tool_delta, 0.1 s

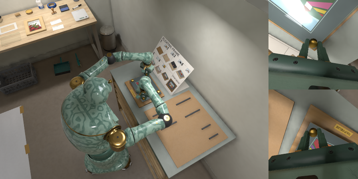R 48 1138 660, -2 100 0, -93 -2 36, 24. L 83 1139 901, 1 100 0, -80 1 61, 24. Base. Camera 1201, -2 84 55, 100 2 0

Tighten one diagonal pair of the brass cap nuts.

R500500500501501563476 L500501500500500561476 B500500500
